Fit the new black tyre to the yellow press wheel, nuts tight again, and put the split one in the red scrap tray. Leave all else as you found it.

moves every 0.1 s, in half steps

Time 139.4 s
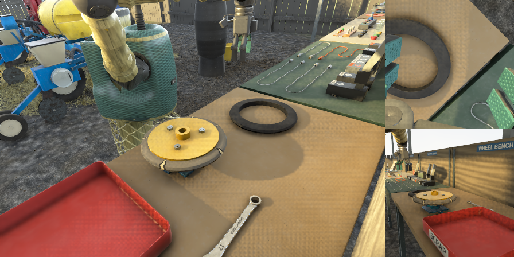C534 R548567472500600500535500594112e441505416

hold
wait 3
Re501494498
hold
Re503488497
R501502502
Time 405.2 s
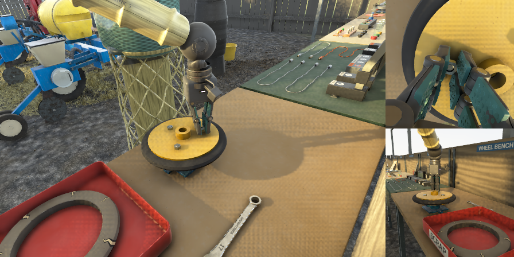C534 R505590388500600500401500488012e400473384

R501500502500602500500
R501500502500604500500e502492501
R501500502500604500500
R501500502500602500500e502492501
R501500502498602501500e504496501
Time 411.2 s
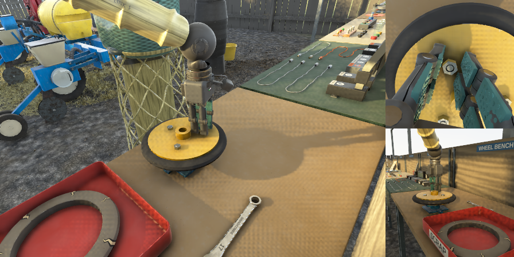C534 R505590388500600500459500409024e400475384

R500500500500500500476
hold
hold
hold
hold
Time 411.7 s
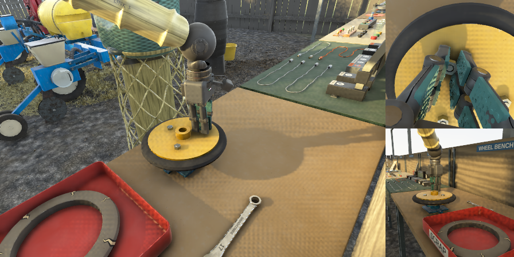C534 R505590388500600500459500409012e399475384

hold
R501500502500514500500e498506499
R501500502500552500500
R501500502500586500500e504496501
R501500502500600500500e504498501
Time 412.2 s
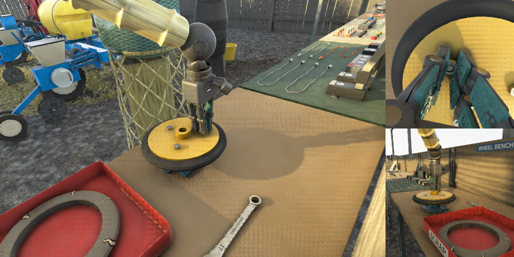C534 R505590388500600500430500428012e400474384

R501500502500602500500
R501500502500602500500e504494501
R501500502500602500500
R501500502500602500500e504498501
R501500502500602500500
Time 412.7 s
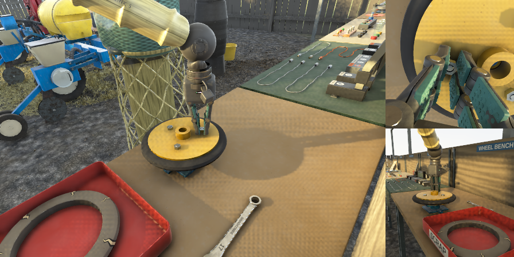C534 R505590388500600500401500515012e401473384

R501500502500602500500e502492501
R501500502500602500500e504496501
R501500502500604500500
R501500502500602500500e509494502
R501500502500602500500
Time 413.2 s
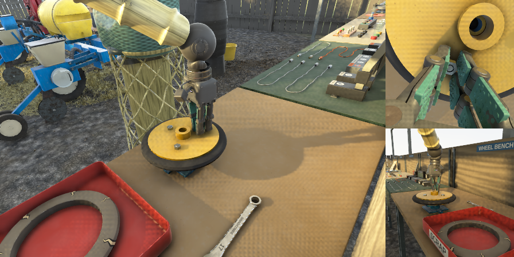C534 R505590388500600500456500590012e402470385

R501500502500602500500e507490502
R501500502500604500500e502492501
R501500502500604500500e502494501
R501500502500602500500
R501500502500602500500e511488503
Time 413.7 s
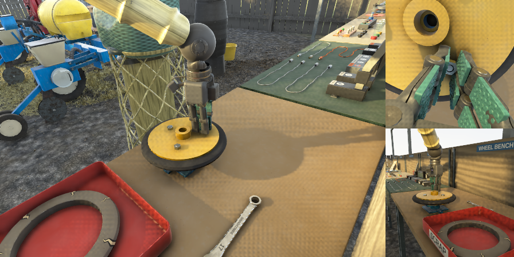C534 R505590388500600500548500588012e404467385

R501500502500602500500e507492502
R501500502500602500500
R501500502500602500500e509488503
R501500502500602500500
R501500502500604500500e509486503
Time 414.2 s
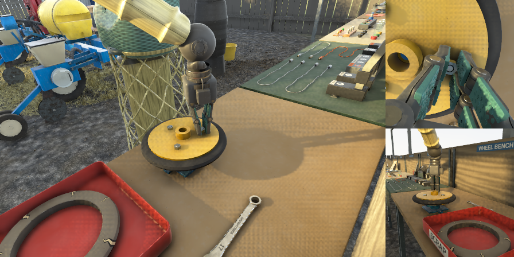C534 R505590388500600500599500511012e406464386

R501500502501604502500e511488503
R501500502500602500500
R501500502500602500500e514482506
R500500500500598500500e512488505
R500500500500564500500
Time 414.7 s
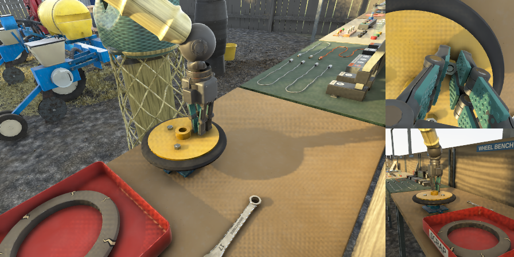C534 R505591388500600500567500426012e410459387

R500500500500524500500
hold
hold
R501500502500500500512
hold
